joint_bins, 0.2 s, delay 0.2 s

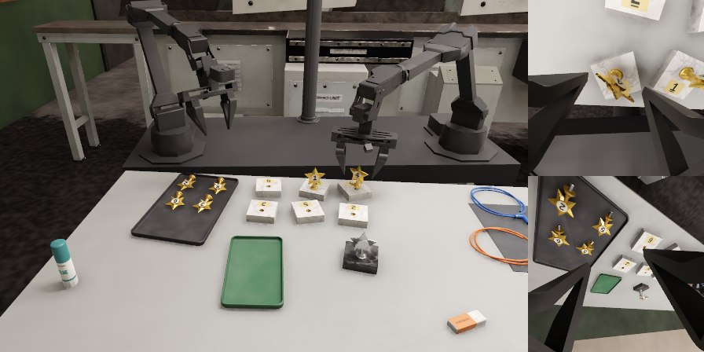R joints 36 -24 125 0 58 -1, 305 -291 162, 29 21 -93, -60 80 -1, 64. L joints 53 33 68 0 78 -144, 367 59 69, 2 -2 -100, -29 -96 1, 66. Camera 1206 -180 526, -87 0 -49, 1 100 0

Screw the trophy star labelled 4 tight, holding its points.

128 128 128 128 128 128 249 128 128 128 128 128 210 255
